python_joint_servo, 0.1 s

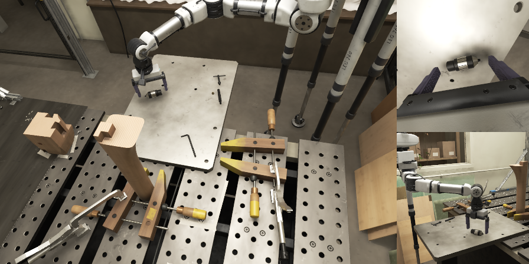R joints 58 90 -96 68 -87 85 -63, 816 -260 37, -1 1 -100, 95 -30 -1, 110. Torso joints 640. Camera 1007 614 887, -23 -54 -81, -85 51 -9
arm.servo_j([1.018, 1.576, -1.677, 1.194, -1.520, 1.481, -1.093])
arm.gripper.move(0.110)
torso.move(0.640)

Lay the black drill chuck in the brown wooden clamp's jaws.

arm.servo_j([1.013, 1.554, -1.692, 1.185, -1.535, 1.459, -1.096])
